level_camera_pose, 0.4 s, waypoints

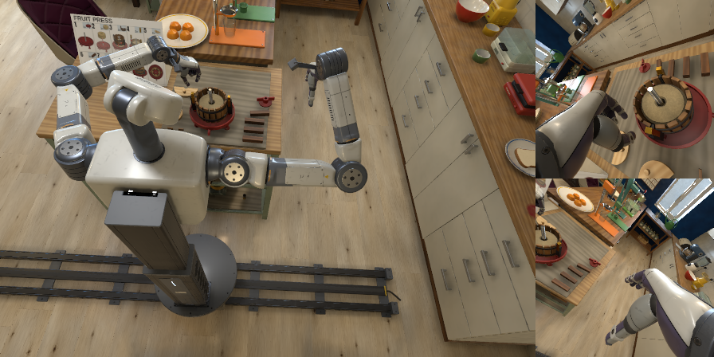R 203 737 799, 0 100 0, 1 0 100, 96, tips 15 -12 123, 21 106 124, 4 106 125, -13 107 122, -28 104 102. L -255 960 1052, 0 100 1, -79 0 -61, 15, tips 15 -26 125, 15 -68 125, 6 -43 74, -10 -40 66, -21 -39 60. Base. Camera 2023, 7 86 51, 100 -8 0
R551684450500600500501500600096t500500500i500500500m500500500r500500500l500500500 L436740513500600501421500439015t500500500i500500500m500500500r500500500l500500500 B500500500

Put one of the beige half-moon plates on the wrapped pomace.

L417758515500600500401500485015
